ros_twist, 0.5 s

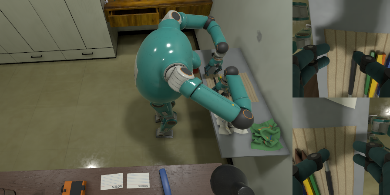R 324 -147 881, -1 0 -100, -100 0 1, 36, tips 0 -27 146, 12 26 146, -12 26 147. L 327 49 881, 0 -1 -100, 100 0 -1, 36, tips 0 27 146, 12 -26 146, -12 -26 147. Base. Camera -124 -741 1840, -3 53 -85, 100 -2 -5

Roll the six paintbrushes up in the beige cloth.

right_twist: {linear: {x: 0.001, y: -0.006, z: -0.015}, angular: {x: 0.00, y: 0.00, z: 0.00}}
right_gripper: {position: 0.036}
right_thumb: {thumb_x: 0.000, thumb_y: 0.000, thumb_z: 0.000}
right_index: {index_x: 0.000, index_y: 0.000, index_z: 0.000}
right_middle: {middle_x: 0.000, middle_y: 0.000, middle_z: 0.000}
left_twist: {linear: {x: -0.003, y: 0.005, z: -0.016}, angular: {x: 0.00, y: 0.00, z: 0.00}}
left_gripper: {position: 0.036}
left_thumb: {thumb_x: 0.000, thumb_y: 0.000, thumb_z: 0.000}
left_index: {index_x: 0.000, index_y: 0.000, index_z: 0.000}
left_middle: {middle_x: 0.000, middle_y: 0.000, middle_z: 0.000}
cmd_vel: {linear: {x: 0.000, y: 0.000}, angular: {z: 0.000}}
